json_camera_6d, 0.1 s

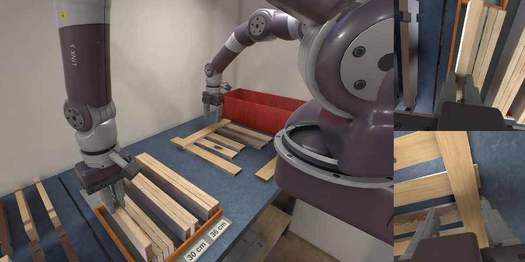R 75 -64 953, 1 90 45, -69 -32 65, 63. L -184 164 450, 0 89 45, 70 -32 63, 13. Base. Camera 456, -2 -90 -44
{"right": {"position": [0.075, -0.064, 0.953], "rotation": [-0.722, 0.314, -0.616, -0.692, -0.316, 0.649], "gripper": 0.063}, "left": {"position": [-0.184, 0.164, 0.450], "rotation": [-0.709, -0.316, 0.630, 0.705, -0.321, 0.632], "gripper": 0.013}, "base": [0.000, 0.000, 0.000]}

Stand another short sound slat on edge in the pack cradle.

{"right": {"position": [0.070, -0.055, 0.971], "rotation": [-0.679, 0.333, -0.655, -0.734, -0.335, 0.591], "gripper": 0.063}, "left": {"position": [-0.184, 0.164, 0.450], "rotation": [-0.709, -0.315, 0.631, 0.705, -0.322, 0.632], "gripper": 0.000}, "base": [0.000, 0.000, 0.000]}
